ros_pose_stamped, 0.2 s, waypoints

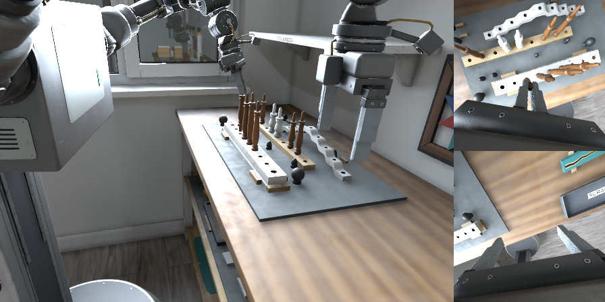R 578 -247 1034, 0 0 -100, 0 -100 0, 110. L 508 318 976, 32 -11 -94, -33 -94 0, 8. Base. Camera 372 -642 1187, 9 91 -41, 100 -8 3
right_pose: {position: {x: 0.5776, y: -0.2472, z: 1.0344}, orientation: {x: 1.000, y: 0.000, z: 0.000, w: 0.000}}
right_gripper: {position: 0.1100}
left_pose: {position: {x: 0.5076, y: 0.3178, z: 0.9764}, orientation: {x: 0.971, y: -0.165, z: 0.170, w: 0.029}}
left_gripper: {position: 0.0076}
base: {forward: 0.0000, left: 0.0000, turn_left: 0.000}

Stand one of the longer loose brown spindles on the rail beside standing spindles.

right_pose: {position: {x: 0.5772, y: -0.2474, z: 1.0347}, orientation: {x: 1.000, y: 0.000, z: 0.000, w: 0.000}}
left_pose: {position: {x: 0.5070, y: 0.3181, z: 0.9768}, orientation: {x: 0.971, y: -0.165, z: 0.170, w: 0.029}}
left_gripper: {position: 0.0000}
